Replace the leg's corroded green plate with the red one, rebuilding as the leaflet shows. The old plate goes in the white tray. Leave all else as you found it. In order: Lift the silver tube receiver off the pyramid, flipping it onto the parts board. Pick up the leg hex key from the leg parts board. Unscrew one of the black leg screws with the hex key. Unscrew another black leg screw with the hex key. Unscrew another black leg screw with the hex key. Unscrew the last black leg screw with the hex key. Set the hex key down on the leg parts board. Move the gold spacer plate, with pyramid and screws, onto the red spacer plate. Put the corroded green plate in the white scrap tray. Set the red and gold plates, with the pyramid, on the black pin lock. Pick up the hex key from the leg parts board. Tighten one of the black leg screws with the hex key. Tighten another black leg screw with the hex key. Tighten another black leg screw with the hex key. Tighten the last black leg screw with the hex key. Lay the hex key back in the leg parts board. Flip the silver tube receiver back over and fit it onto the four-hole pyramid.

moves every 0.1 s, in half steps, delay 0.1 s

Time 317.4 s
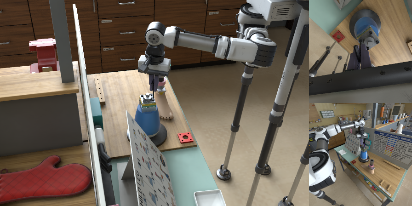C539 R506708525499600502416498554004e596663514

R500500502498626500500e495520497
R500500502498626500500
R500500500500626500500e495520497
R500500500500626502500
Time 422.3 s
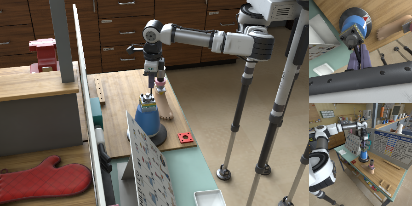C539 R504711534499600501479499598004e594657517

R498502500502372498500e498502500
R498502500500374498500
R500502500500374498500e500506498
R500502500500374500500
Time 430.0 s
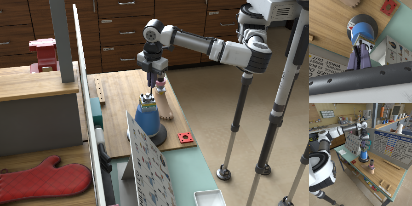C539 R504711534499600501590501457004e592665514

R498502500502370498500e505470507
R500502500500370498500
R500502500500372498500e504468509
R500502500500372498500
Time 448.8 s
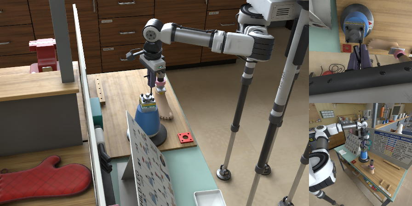C539 R504710534499600502425499566004e594656517

R500502500500370498500
R500502500500372498500e500506498
R500502500500372500500
R500502500502372500500e501508496
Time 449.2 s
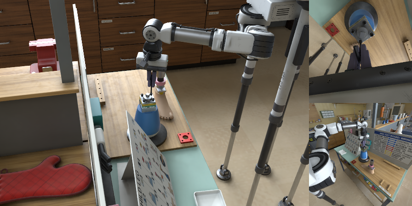C539 R504710534500600501400500495004e593656517

R500502500502372500500e502500498
R500500500502380500500
R500492500500420500500
R500484500500474500500
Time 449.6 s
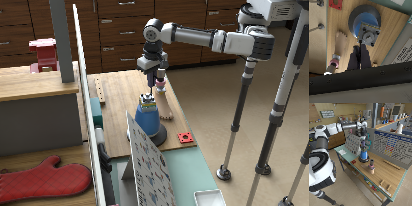C539 R505710534499600502438501422004e594655517

R500484500500542500500
R500494500500594500500e495522493
R498502500498620500500
R498500500498626502500e493528492
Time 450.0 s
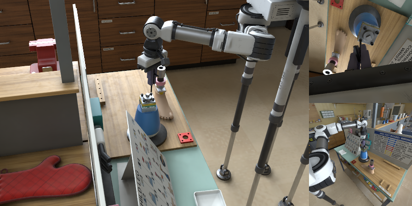C539 R504708534499600501409500458004e593658516

R500500500500626500500e499516496
R500500500500626500500
R500500500498626500500e493518496
R498500502498626502500
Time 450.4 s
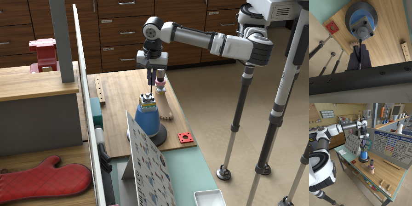C539 R504708534500600502405499532004e592662515

R500500500500626502500e497522495
R500500500500626500500
R500500498498626500500e495522497
R500500502498626502500e495520497
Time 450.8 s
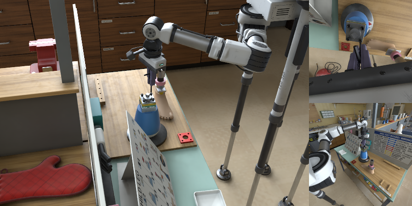C539 R504708534500600502463498593004e591667514

R500500502500626502500e502494500
R500500500500626502500e504490501
R500500500498626502500
R500502500500626502500e500510498
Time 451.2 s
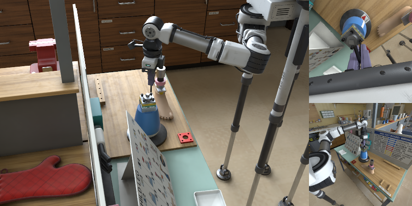C539 R504708534499600501547499588004e591668514

R500500500500626500500e500492502
R502498500498626500500e504492501
R502500500498626502500
R500502500500628502500e502504498
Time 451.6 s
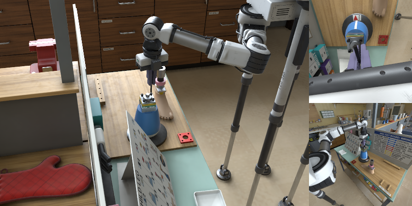C539 R504708534499600501600500510004e591668514

R500500500500628502500e506488501
R500498500500626502500
R502502500498626502500e498514498
R500506500498620500500e502496500
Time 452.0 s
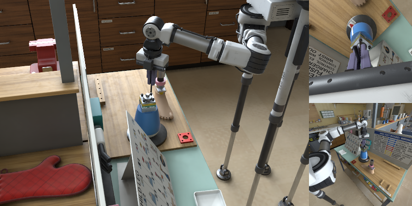C539 R504708534499600502571502430004e591669514

R500504500500586500500e505480503
R500504500500546500500
R500508498500516500500
R500512500500506500500
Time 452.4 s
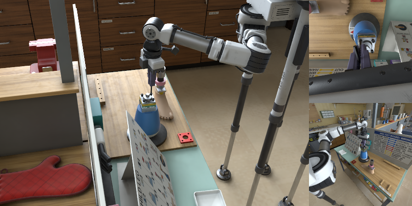C539 R504709534500600501537501407004e592667514

hold
R500504500
hold
hold
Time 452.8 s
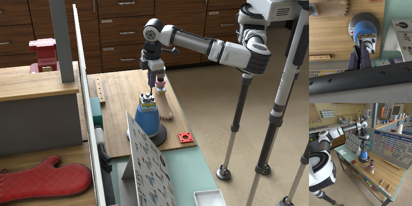C539 R504710534499600501536502407004e592667514

R500504500500450500500e500490502
R500504500500402500500
R500504500500374498500e505474505
R498504500502372498500
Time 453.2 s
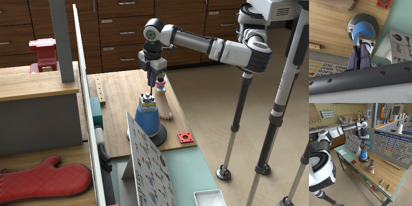C539 R504710534499600501584501446004e592665514

R498502500502370498500e505470507
R500502500500370498500
R500502500500370498500e504466509
R500502500500372500500e508464510
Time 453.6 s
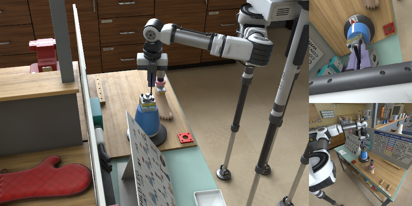C539 R504710534499600502595500532004e593659516

R500502500500372500500
R498502500500372498500e500496502
R498502500502372498500
R498502500502372498500e497510497
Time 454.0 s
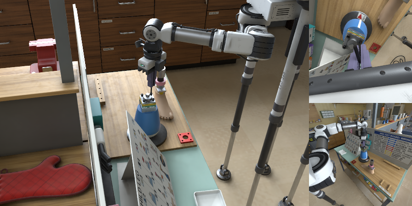C539 R504710534500600501546499589004e593656517

R500502500502372500500
R500502500502372498500e500506498
R500502500502372498500e500504498
R500502500500372498500
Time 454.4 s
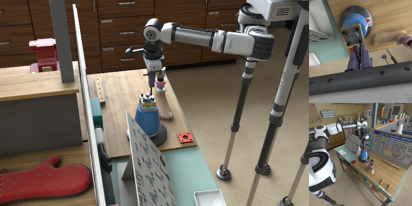C539 R504710534499600502460498592004e594656517

R500504500500372498500e496504499
R500504500500372498500
R500504498502372498500e500502500
R500504498502372498500e502502498
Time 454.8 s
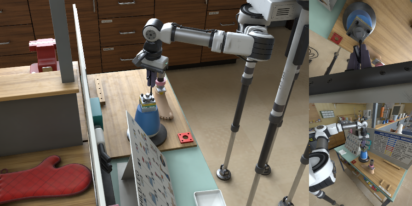C539 R504710534499600502401499517004e593656517

R500502500502372500500
R500504500500380498500e498508498
R500504500500422498500
R500504500500466500500
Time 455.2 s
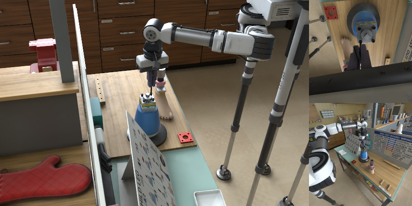C539 R504710534500600502413500452004e593657517

R500504500500494500500
hold
hold
R500484500500510500500
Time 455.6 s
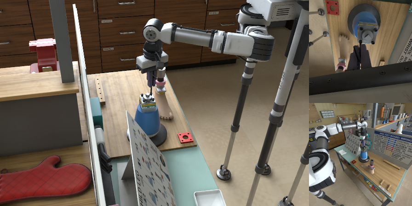C539 R504710534499600501413500450004e594657517

R497468503500522500500
R480458524500546500500
R460466553500566500500
R438484578500570500500
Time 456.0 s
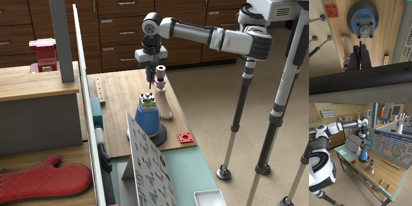C539 R499703540500600502401500483004e589656518

R424502594500560502500e407506531
R419510601500554502500
R418512603500552502500
R418512603500552502500
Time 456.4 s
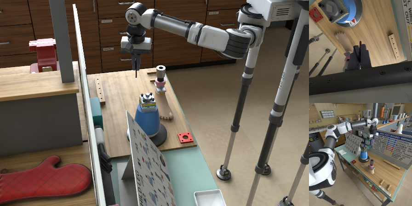C539 R483705560500600502402499521004e569659525

R418514603500550502500e405510561
R421524599500550502500
R424536596500550502500
R429556591500548502500
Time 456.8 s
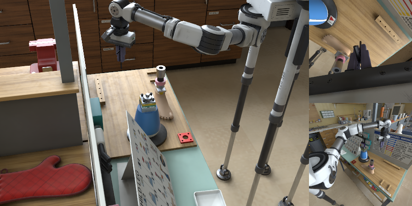C539 R470709578500600502413499550004e551663538

R432568587500546502500e428538568
R433576583500544502500e433540571
R435578582498544502500e436544578
R435580580500544502500e441548581
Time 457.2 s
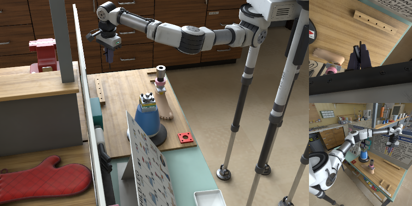C539 R456723595500600502433499574004e536671553

R436580578500544502500e446548588
R441576571500540502500e454544588
R449574563500534502500e463542584
R464570541500524502500
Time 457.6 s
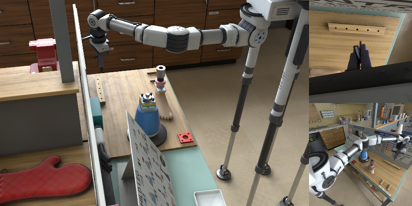C539 R445739610500600502456499590004e527680571

R478566524500514502500
R490562508
R498556502
R500536498
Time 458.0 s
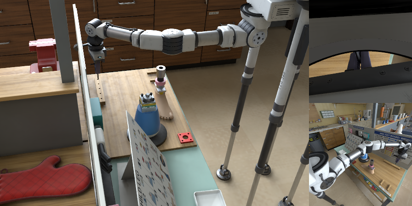C539 R442752613499600501462498593004e525687576

hold
hold
hold
hold
